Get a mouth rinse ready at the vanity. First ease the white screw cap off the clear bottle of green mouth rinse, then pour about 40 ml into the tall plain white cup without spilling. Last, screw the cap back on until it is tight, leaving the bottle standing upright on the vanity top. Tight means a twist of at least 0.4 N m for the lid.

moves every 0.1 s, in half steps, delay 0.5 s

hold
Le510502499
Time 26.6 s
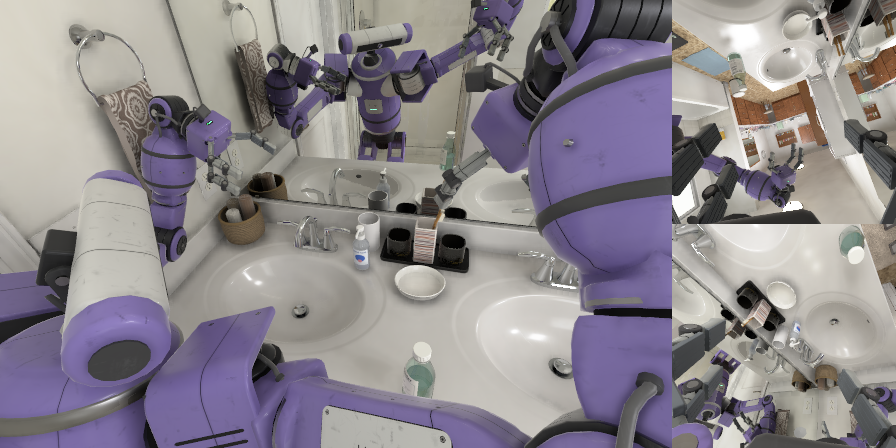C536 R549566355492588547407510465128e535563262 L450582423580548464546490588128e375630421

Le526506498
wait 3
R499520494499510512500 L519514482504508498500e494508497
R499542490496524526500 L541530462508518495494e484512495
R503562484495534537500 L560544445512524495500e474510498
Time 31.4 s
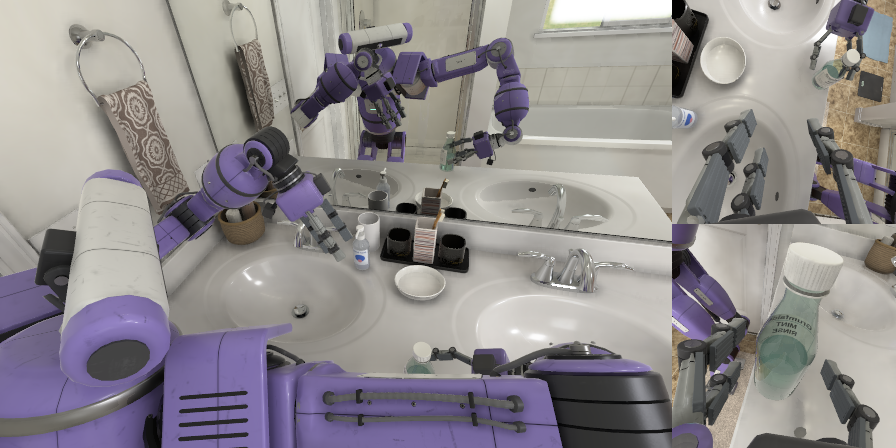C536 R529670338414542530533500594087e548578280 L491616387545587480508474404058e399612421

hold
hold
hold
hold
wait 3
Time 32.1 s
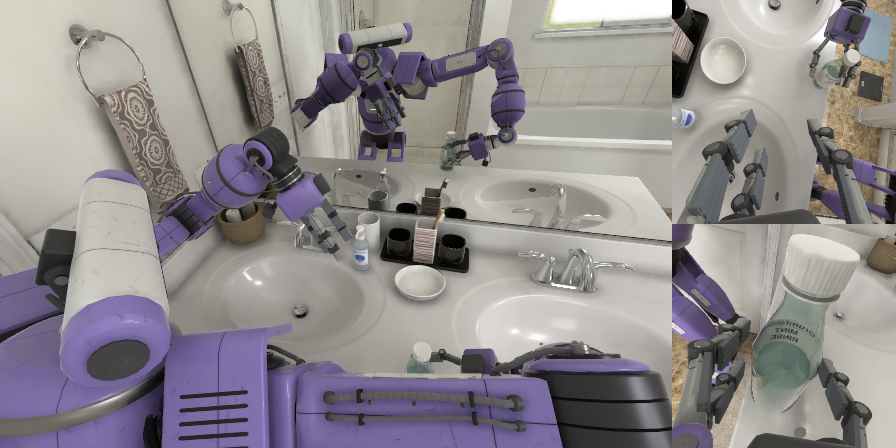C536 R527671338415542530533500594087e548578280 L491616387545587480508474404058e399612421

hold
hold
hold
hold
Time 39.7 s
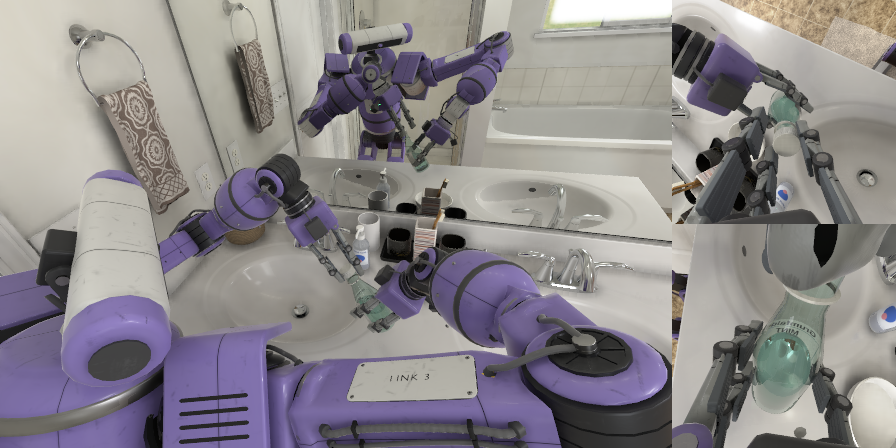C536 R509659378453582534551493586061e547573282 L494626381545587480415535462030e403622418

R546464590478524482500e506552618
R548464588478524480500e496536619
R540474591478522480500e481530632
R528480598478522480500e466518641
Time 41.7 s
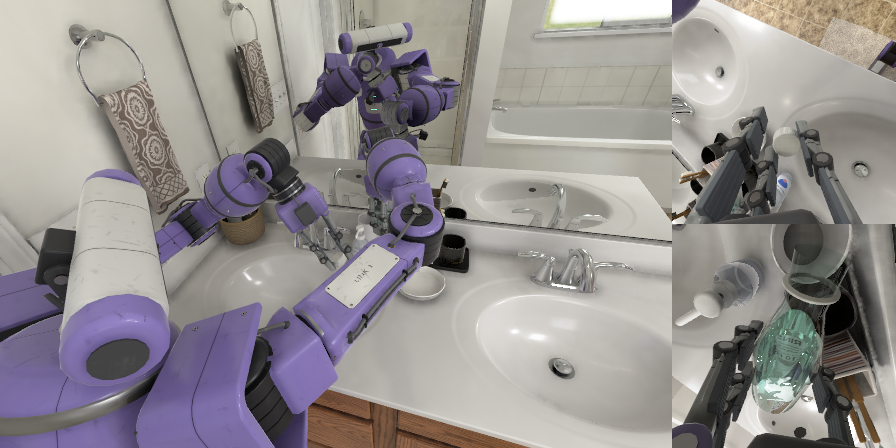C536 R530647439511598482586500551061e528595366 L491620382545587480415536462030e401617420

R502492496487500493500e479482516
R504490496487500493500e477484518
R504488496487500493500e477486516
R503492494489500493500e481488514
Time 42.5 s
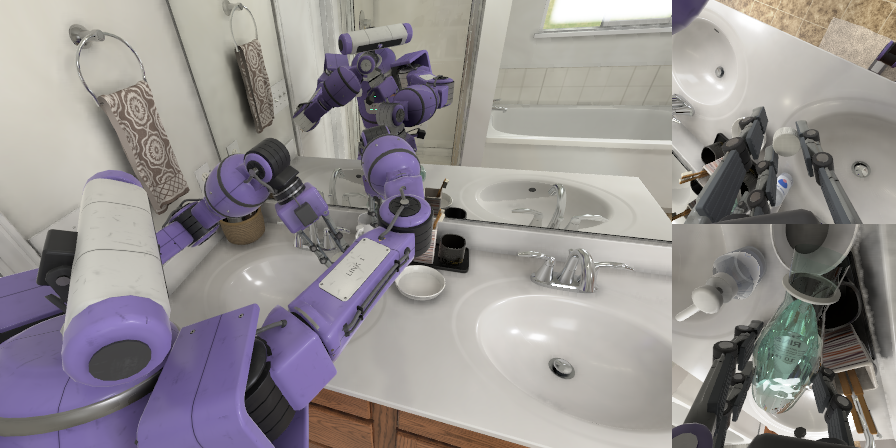C536 R531645438516595472586501550061e523592371 L491619382545587480415536462030e401617420

hold
hold
Re498488500
hold
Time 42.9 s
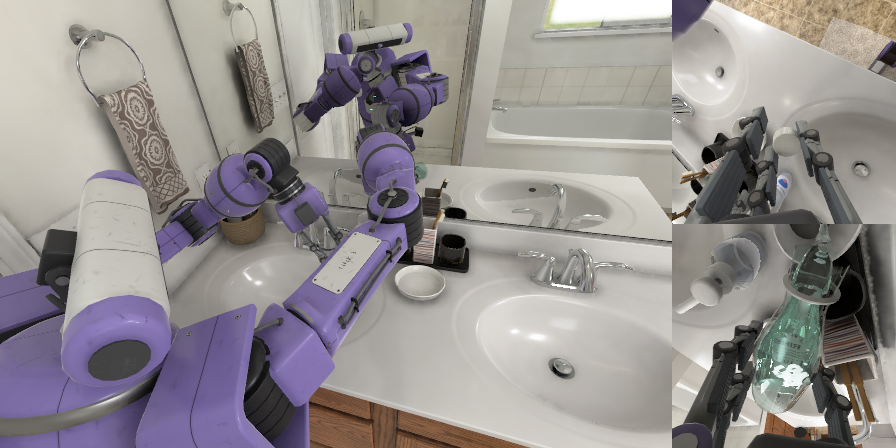C536 R531644437519593467586500551061e521589373 L491620382545587480415536462030e401617420

hold
R500500500e496488502
Re496488502
R498496502
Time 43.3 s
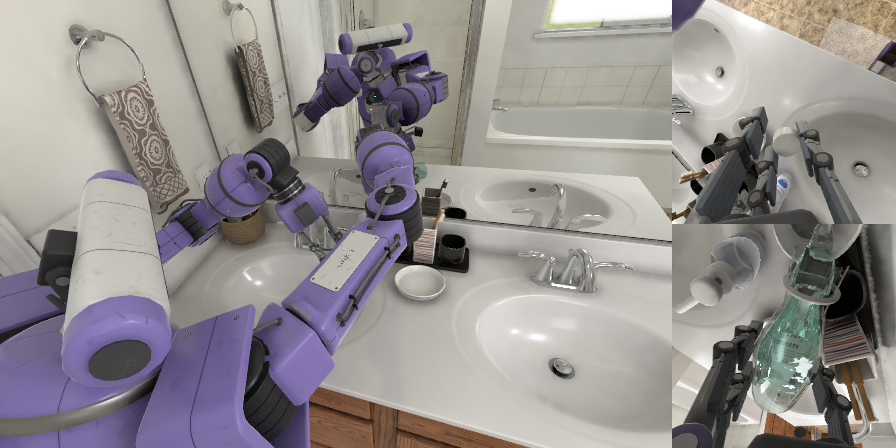C536 R531644437519592467586500550061e520588373 L491620382545587480415536462030e401617420

Re498492498
hold
hold
hold
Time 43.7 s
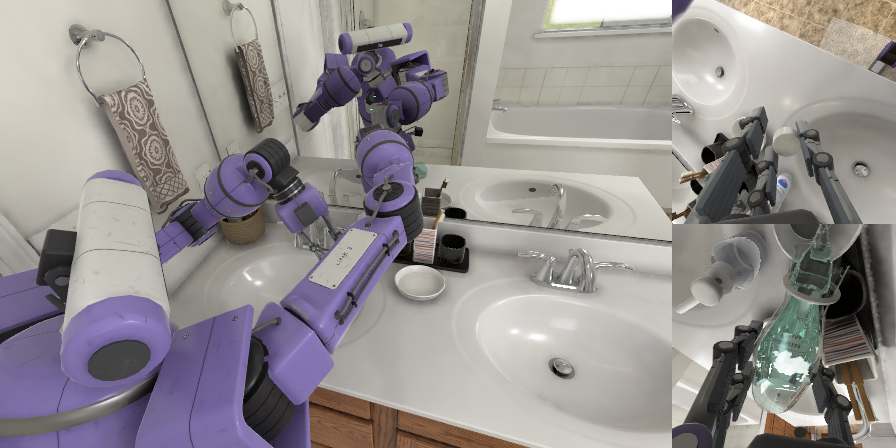C536 R532644437520592467586500550061e520586373 L491620382545587480415536462030e401617420

hold
R498500502
R498502502502500502500
R496504504504500504500
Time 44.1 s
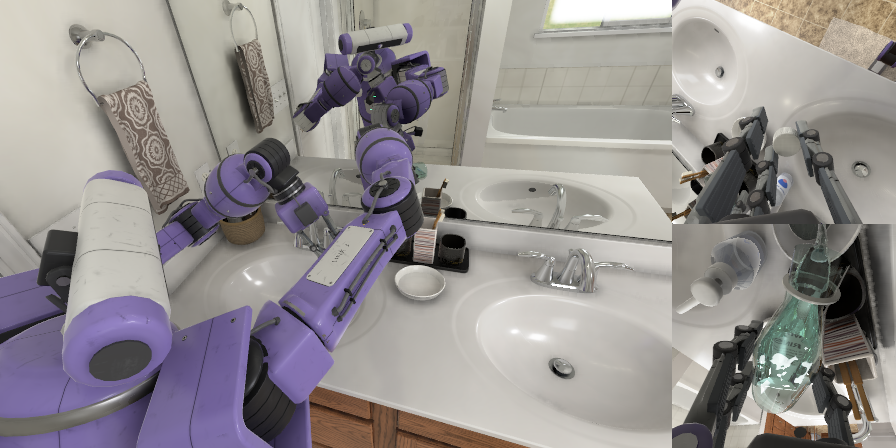C536 R531644437520592467586500550061e519585373 L491620382545587480415536462030e401617420

R497506508513500507500
R493510511517500511500
R493510511521500512500
R495506510521500512500e533492465
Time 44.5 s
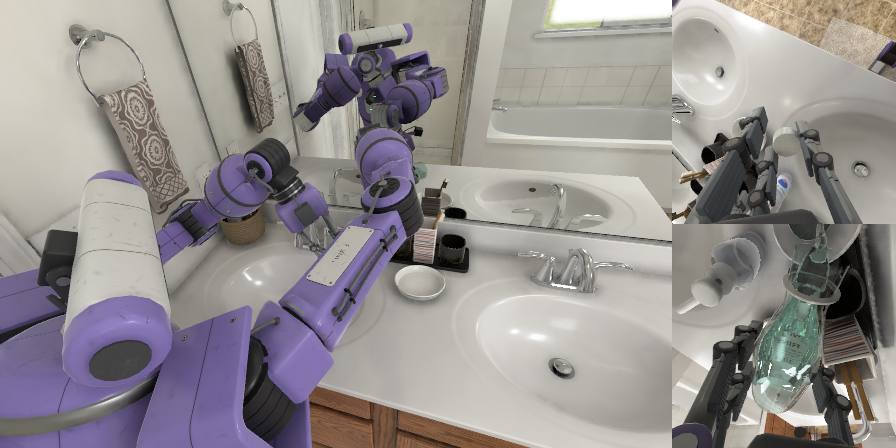C536 R531644437519593468586500550061e519585373 L491620382545587480415536462030e401617420

R495498508521500514500
R496490504521500514500
R499488492519498512500
R502486476517496513500
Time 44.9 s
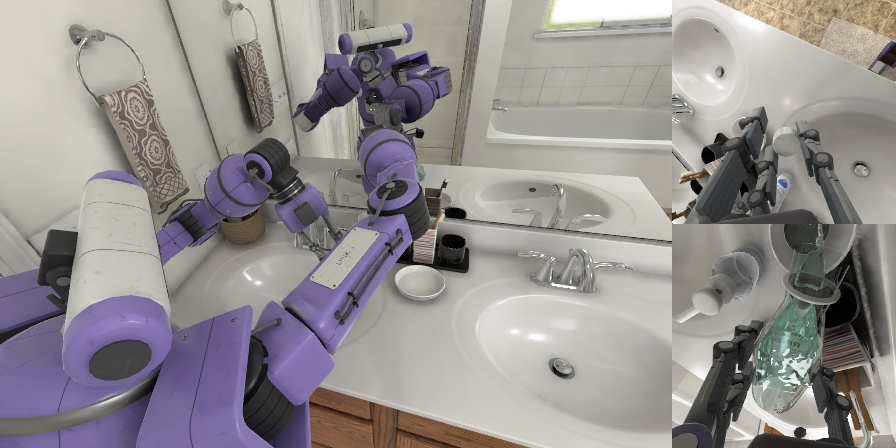C536 R530646439513597479586500551061e525585368 L491620382545587480415536462030e401617420

R500492448519490514500
R497498420519484516500
R494502404519480516500
R490504403520480518500
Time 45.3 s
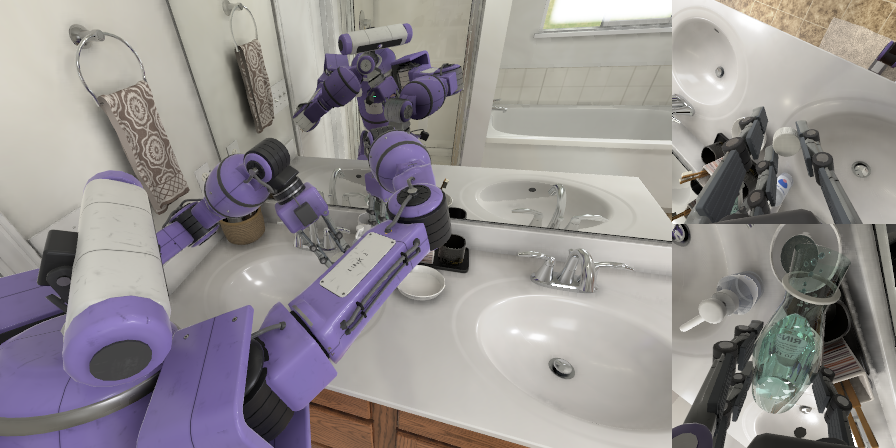C536 R529645440503600494586500551061e533583359 L491620382545587480415536462030e401617420

R478514408518480519500
R467520414518478519500
R459524419518478519500
R457528417518478519500
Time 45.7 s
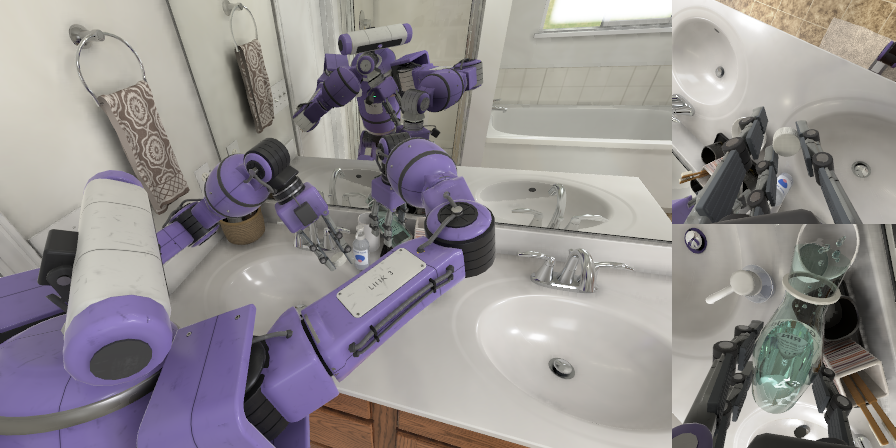C536 R528645425493599510580500560061e546583335 L491620382545587480415536462030e401617420

R459532417519478516500
R463532417519480516500 L500502500
R465532415520480518500 L504506500502502500500
R467530418517480517500 L506512499504506500500
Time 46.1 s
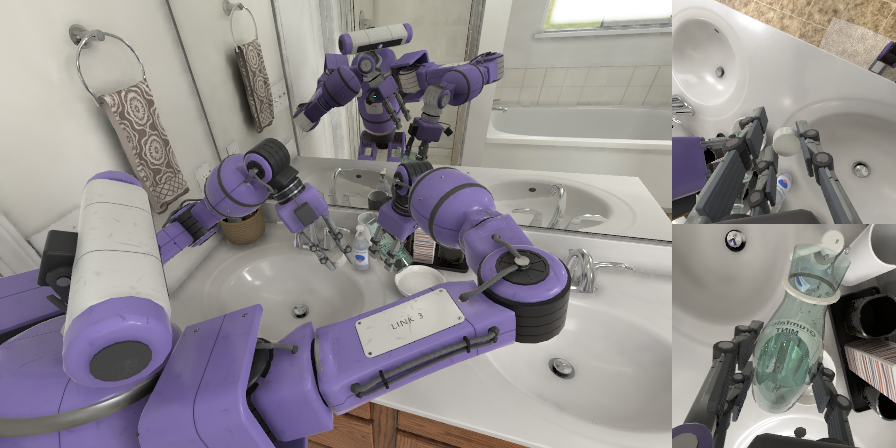C536 R523648408479596521571500570061e552582310 L491620382545587480415536462030e401617420

R477522438513484513500 L508518495506512498500
R485514459509488509500 L510522495508514497500
R492508481 L510524497508512497500
L510520497506508498500
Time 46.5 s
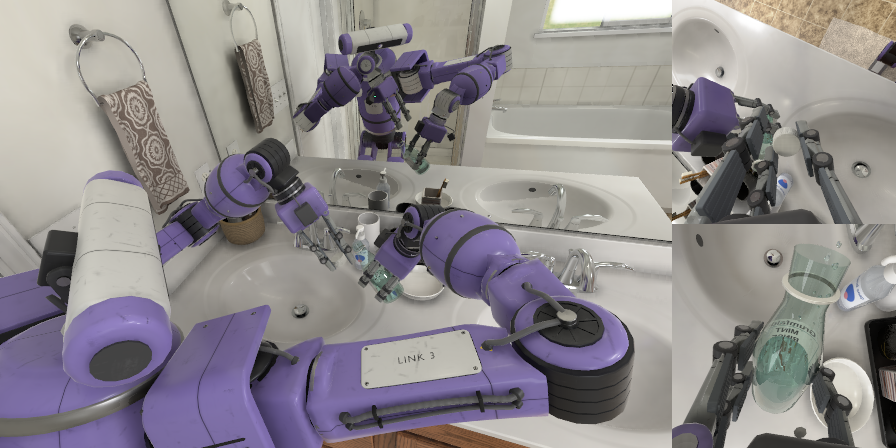C536 R514655390464588531559497580061e550579288 L491620382545587480415536462030e401617420

L508514495
L504508498
L502504498
L500502500
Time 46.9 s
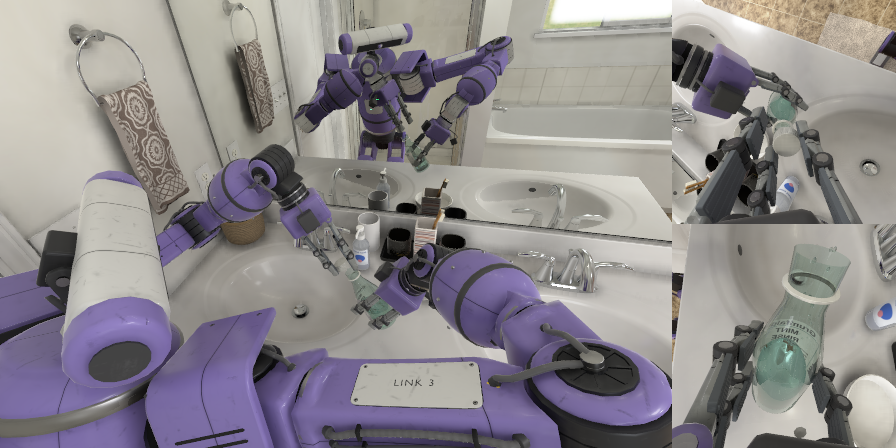C536 R509659378453581535551493586061e547576280 L493625381545587480412539473030e402619419

hold
hold
L502502500498502500500
L502504500
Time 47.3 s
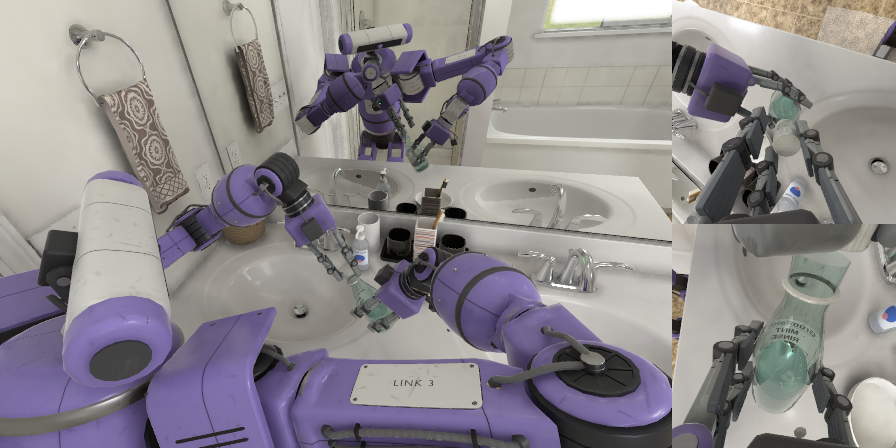C536 R509659378453581534551494586061e547576280 L494627381545587481412540474030e402620419

L504506500
L504508498
L506514496
L508516495
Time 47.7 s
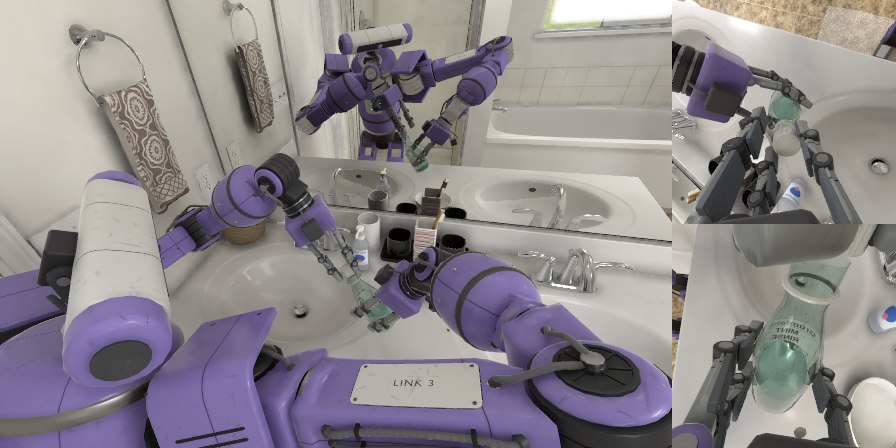C536 R509659378453581534551494586061e547576280 L494627381545587481412540475030e402621419

L506510498
hold
hold
L498504498510520495500
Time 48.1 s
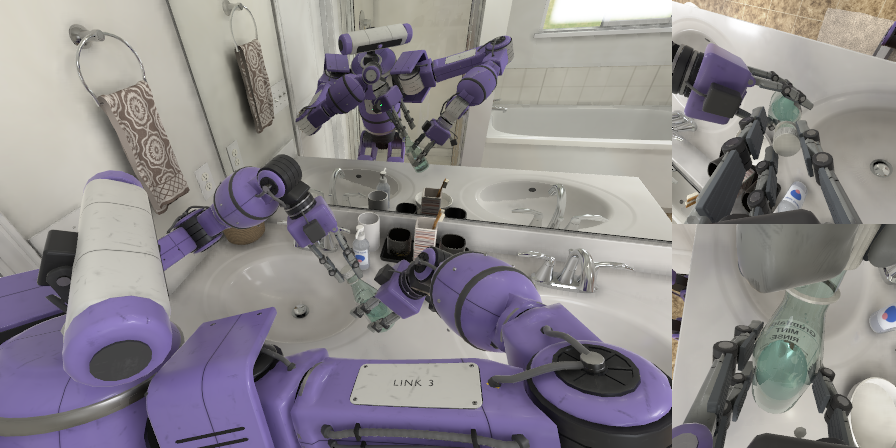C536 R509659378453581534551494586061e547576280 L495629381545587480412539475030e402622419

L498506498521544490500
L494508501533566485500
L492508501542584480500
L490508503546592478500
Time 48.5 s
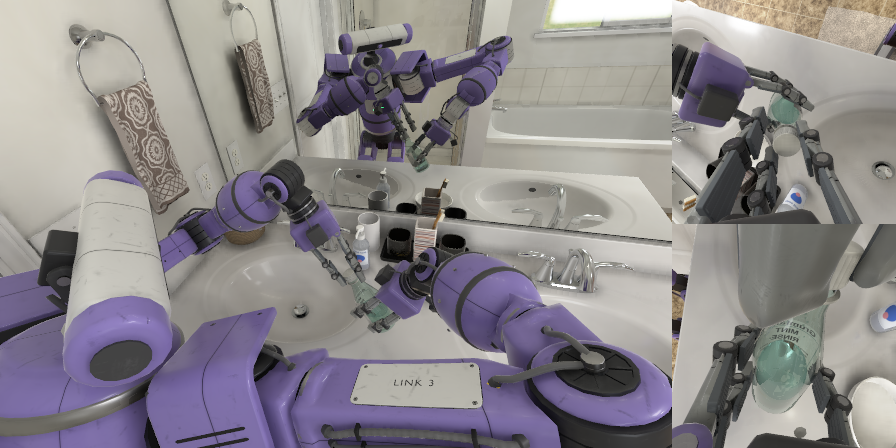C536 R509660378453581534551494586061e547576280 L496630380545587480412540475030e403623418

L492508505548594478500
L495508506548596478500
L497508510550596478500
L497508510548596478500
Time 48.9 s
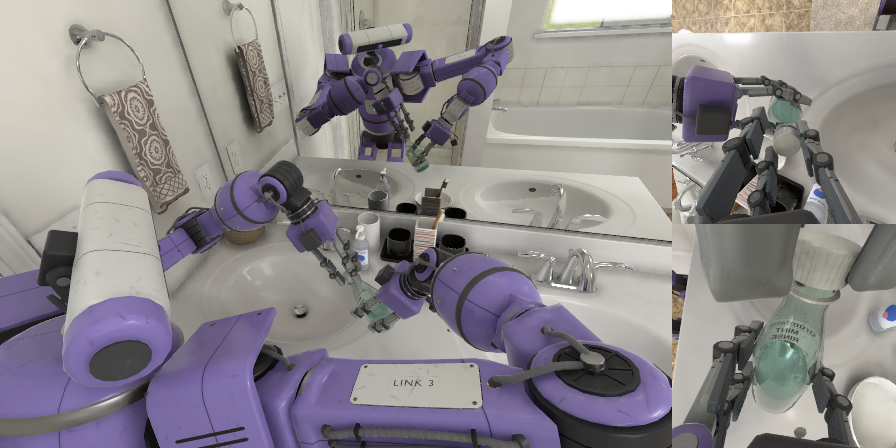C536 R509660378453581534551494586061e547576280 L495631380545587480417549527030e400622419

L499508512548596478500
L503506512548596478500
L505504512548594478500
L507502509550594476500
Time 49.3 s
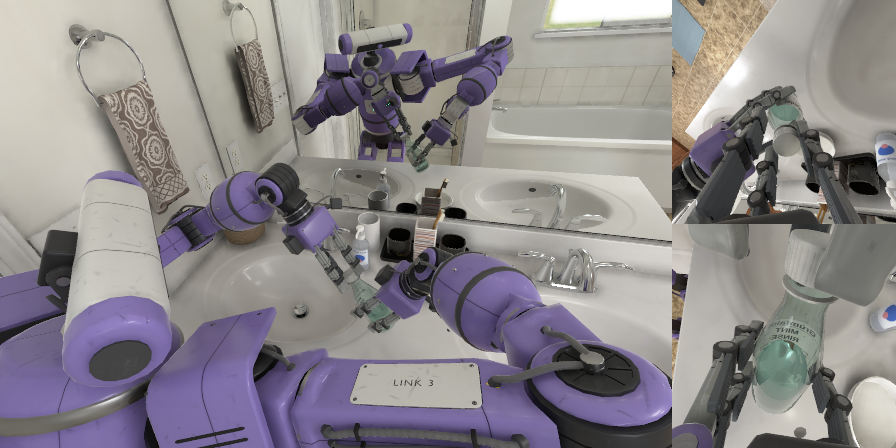C536 R509660378453581534551494586061e547576280 L493633382545587480459540582030e397620421

L509502509550596476500
L511500509548596478500
L513498507548594478500
L514498503548594476500
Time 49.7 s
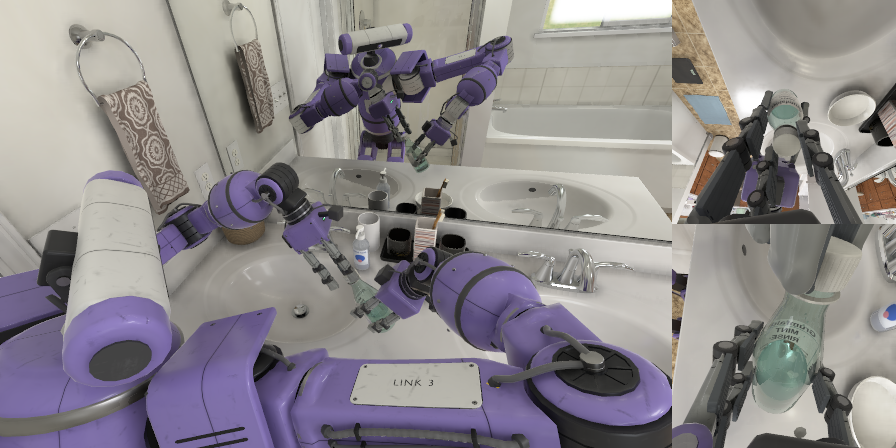C536 R509660378453582534551494586061e548576280 L493633384545587480531506595030e395619422

L514498501548596476500
L514496497548596476500
L512496495548594476500
L511496493546590478500e514502495
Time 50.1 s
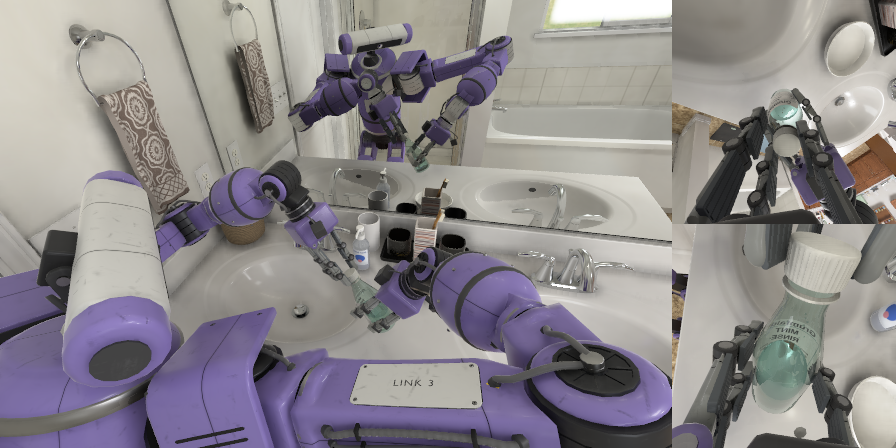C536 R509660378453582534552494586061e548576280 L495633387545587479583468546030e395617422

L509498493542584478500e512502495
L507500493537574481500
L505500494529562486500
L503500494523548488500
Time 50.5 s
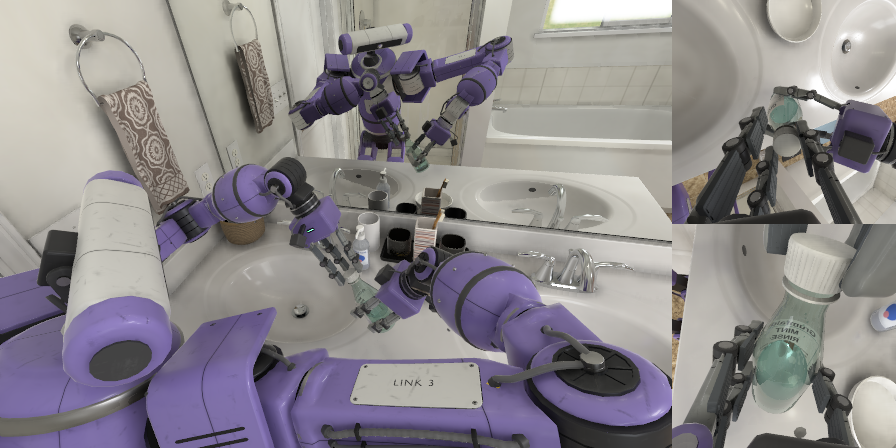C536 R509660378453581534551494586061e547576280 L497632387545587479580450467030e397614422

L503500494519538490500
L501500494515532493500
L502502496511526493500
L502502496511526493500
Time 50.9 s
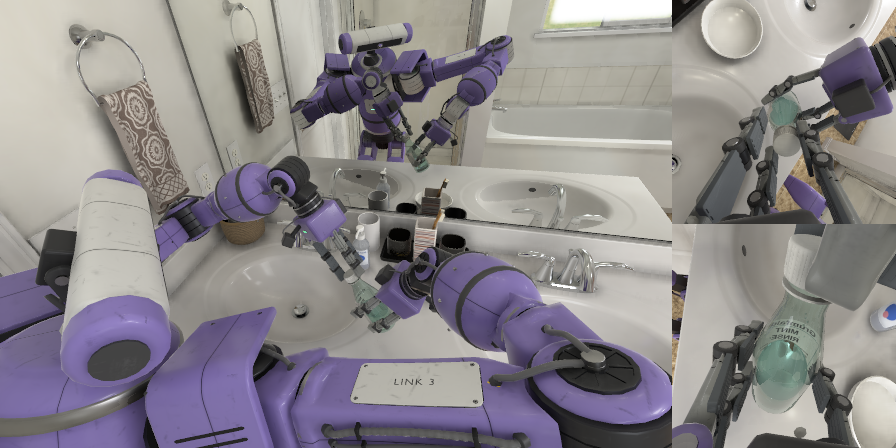C536 R509660378453581534552494585061e547575280 L499631385545587479538460417030e399613421

R498498500500494500500 L502502496511526493500
L502502496510520495500
L502502496508516495500
R500498500500500500500 L500500500498498500500
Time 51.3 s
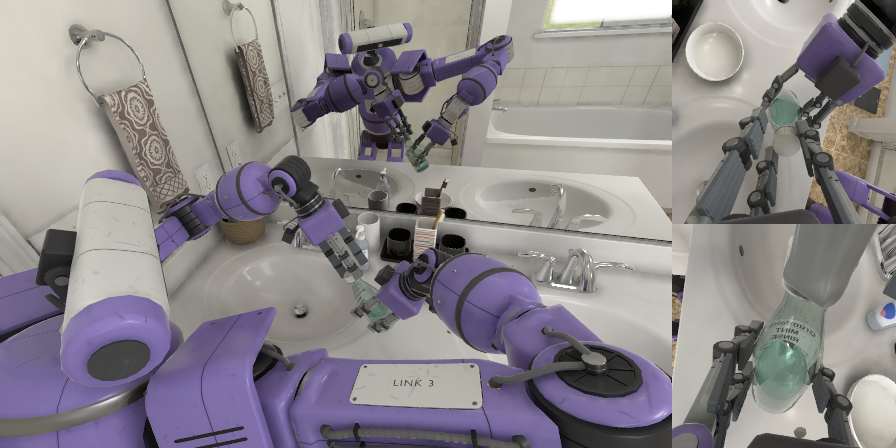C536 R509660378454581536553493584061e547575279 L499631384545587479515470406030e399613421

hold
hold
hold
hold
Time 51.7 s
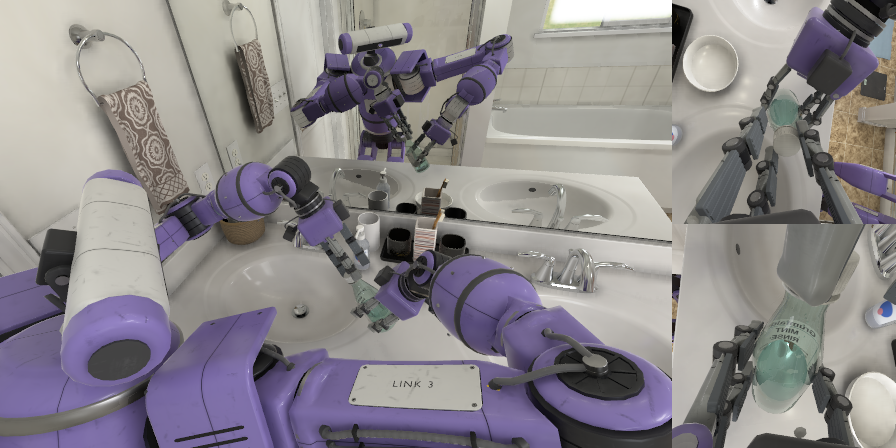C536 R509660378455581538554491583061e547575278 L499631384545587479504475403030e399612421

R498498498498496502500 L500500500500500500523
R498498496498492502500 L498498500
R498498496498492502500 L490482505
R499498494 L479460510
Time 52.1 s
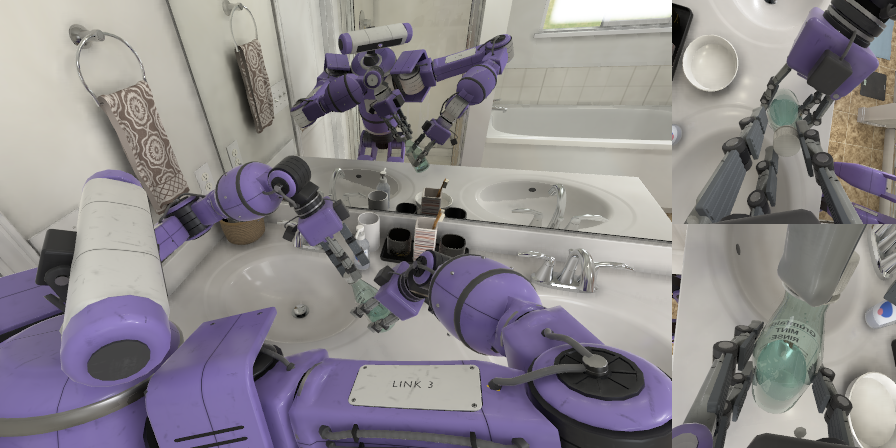C536 R509660378455581537554492584061e547575279 L499631384545587479506474404030e399612421

R508498471501492510500 L467436515
R516492450505492518500 L463432515
R528492429508490525500 L473446510
R537498415509486529500 L482464505
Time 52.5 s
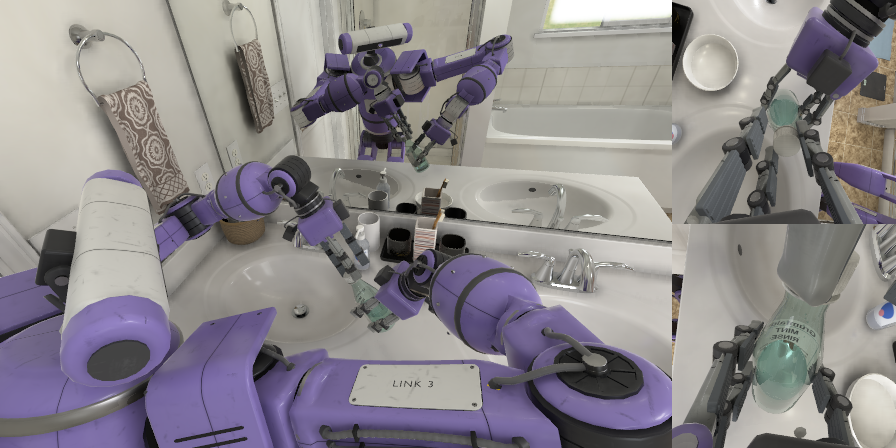C536 R509659378454581536553493585061e547575279 L499630384545587479507474404030e399612421

R547506412511486531500 L492484505
R551516411511486533500e499512488
R549524412509484533500e508518505
R543530416509484531500
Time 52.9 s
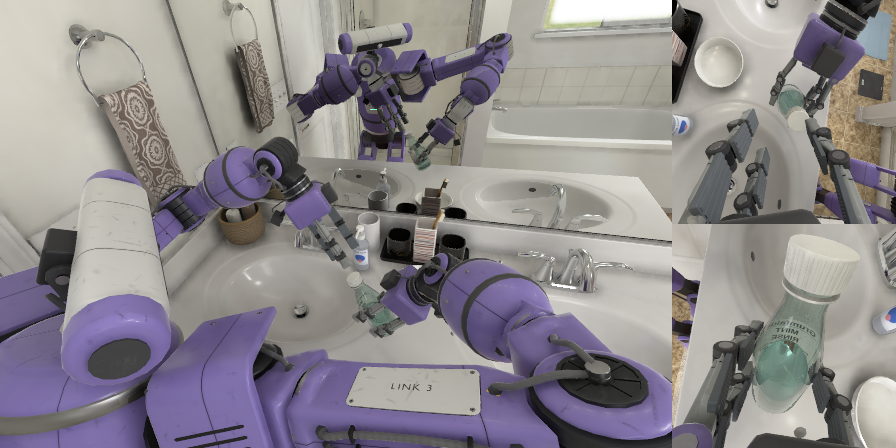C536 R511658370445576535548495588061e544573272 L492618387545587479506474404054e395605423

R533540435506488524500
R521546458503492514500
R508540479501496506500
R499530492
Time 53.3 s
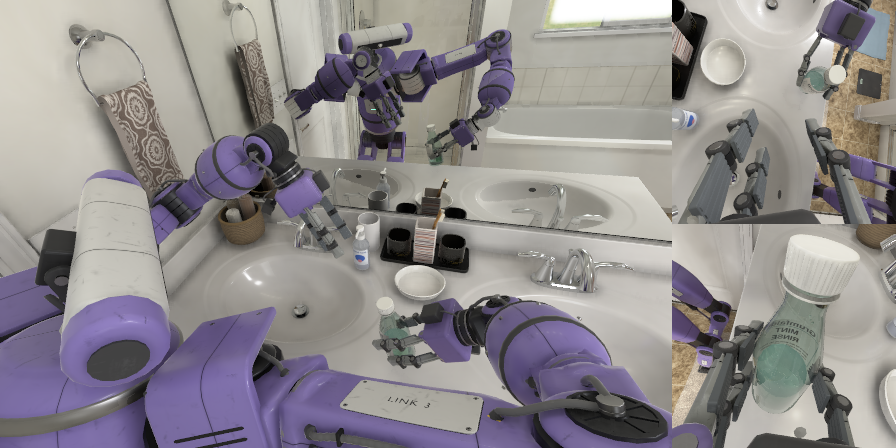C536 R523661348422554533539499592061e543574269 L491614388545587479506474404054e394603423

R498514498
hold
hold
hold
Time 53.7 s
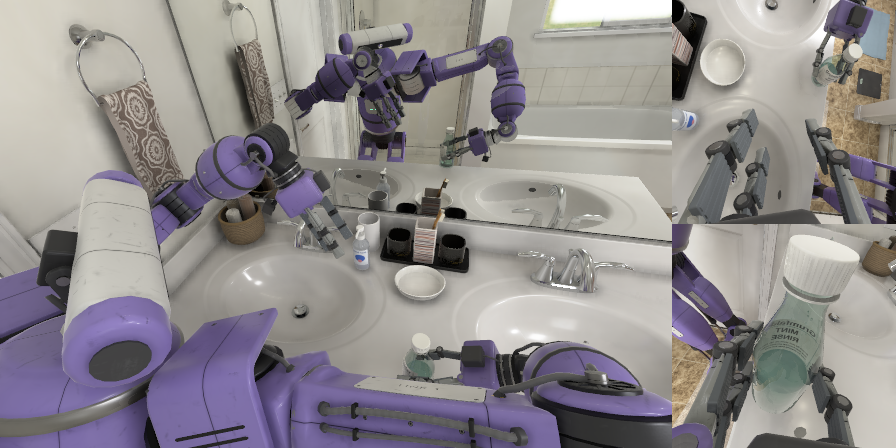C536 R528669338414542531533500594061e548579277 L491614388545587479506474404054e394603423

R500502500500500500526
hold
hold
hold
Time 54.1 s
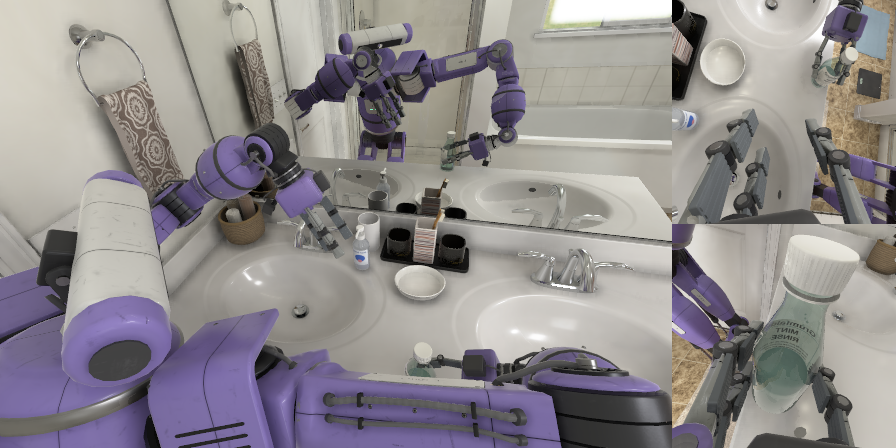C536 R528671338415542530533500594061e548579278 L491614388545587479506474404053e394603423

hold
hold
hold
hold
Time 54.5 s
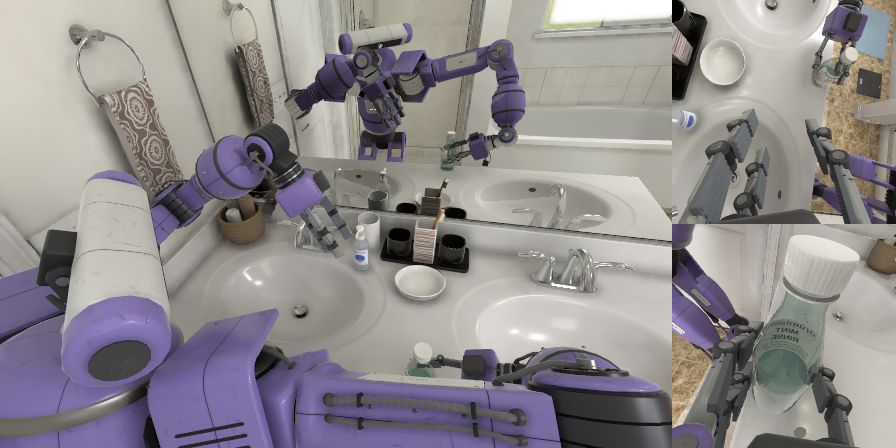C536 R528671338414542530533500594061e548580278 L491614388545587479506474404053e394604423

R504498500500500500521
R516492495
R533484489
R551474482
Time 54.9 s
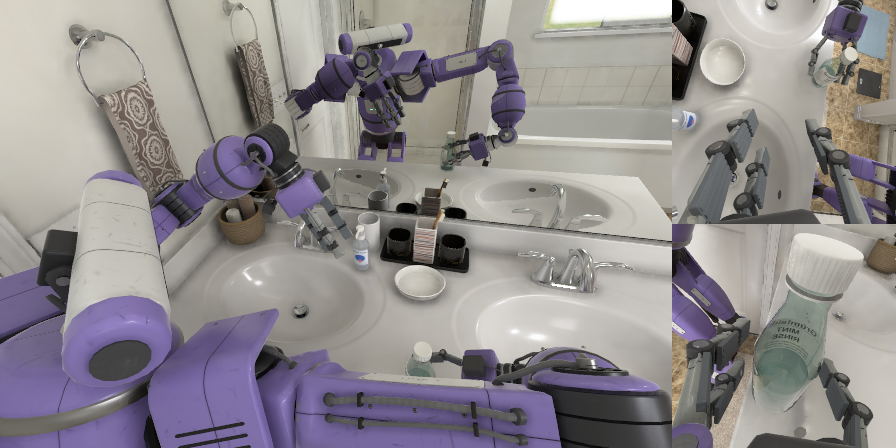C536 R528671338415542530533500594088e548580278 L491614388545587479506474404054e394604423

R562466479
R564462479
R562460479
R560456479
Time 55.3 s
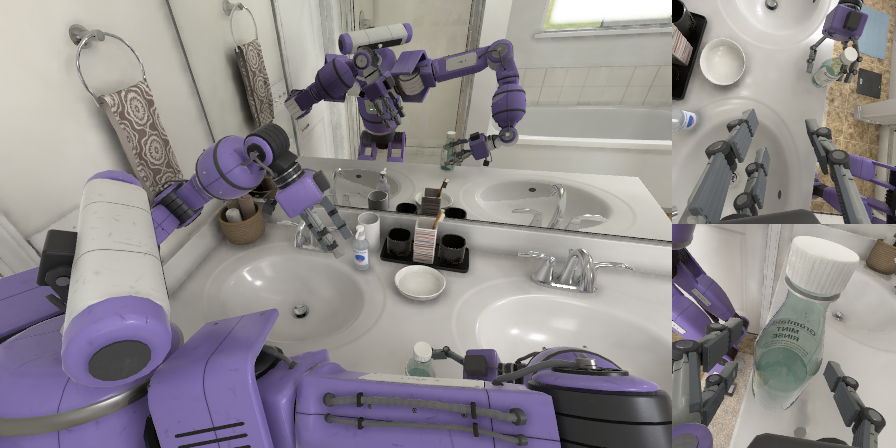C536 R531670337415542530533500594109e548579277 L491614388545587479506474404054e394604423

R553460482
R537470487
R522482494
R508492497
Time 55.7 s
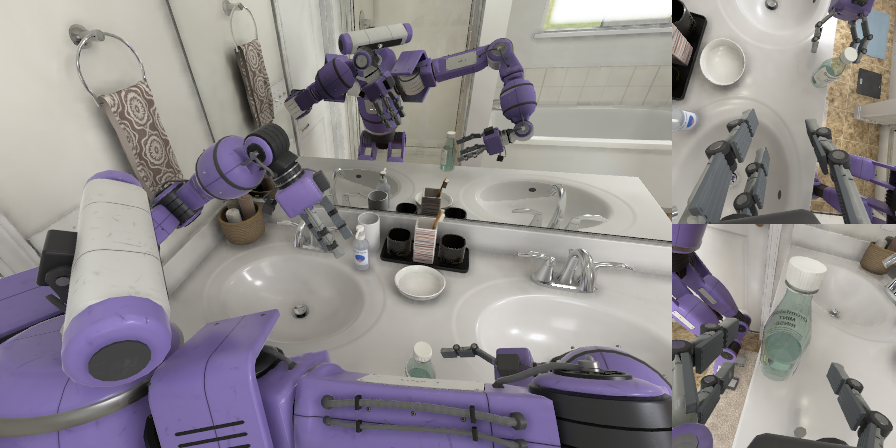C536 R544663333415542530533500594109e547578277 L491614388545587479506474404054e394604423

R502498500
R500500500
hold
hold
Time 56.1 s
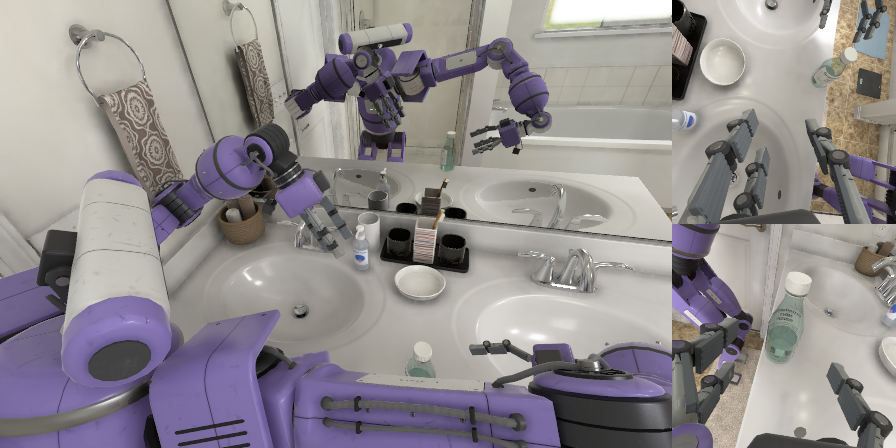C536 R554655329415543530533500594109e548578277 L491614388545587479506474404053e394604423

hold
hold
hold
hold
